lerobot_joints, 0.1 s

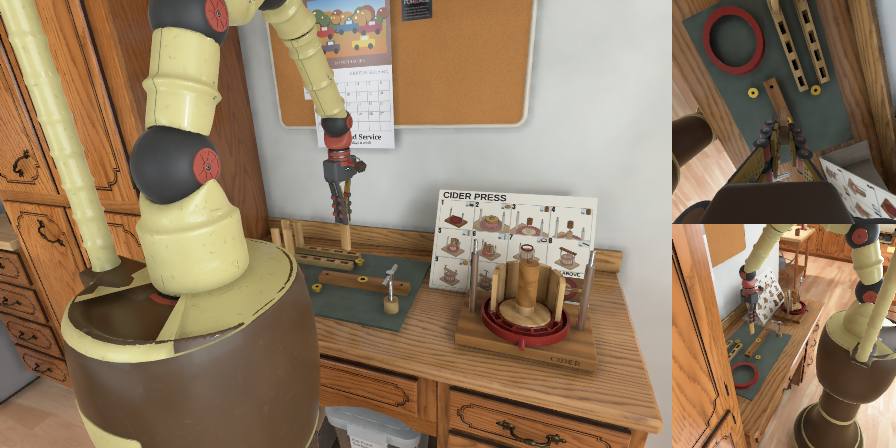R joints -8 24 36 84 1 34 -72, 609 82 236, 0 1 -100, 98 -20 0, 11. Torso joints 415. Base. Camera -343 -541 699, 76 52 -39, 53 -84 -9
{"j1.pos": -7.6, "j2.pos": 24.4, "j3.pos": 36.5, "j4.pos": 84.5, "j5.pos": 1.3, "j6.pos": 34.1, "j7.pos": -71.7, "grip.pos": 8, "t1.pos": 415.4, "forward.pos": 0.0, "left.pos": 0.0, "turn_left.pos": 0.0}

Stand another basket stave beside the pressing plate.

{"j1.pos": -3.2, "j2.pos": 20.3, "j3.pos": 37.7, "j4.pos": 88.8, "j5.pos": 0.4, "j6.pos": 33.3, "j7.pos": -71.4, "grip.pos": 6, "t1.pos": 415.4, "forward.pos": 0.1, "left.pos": 0.1, "turn_left.pos": 0.0}
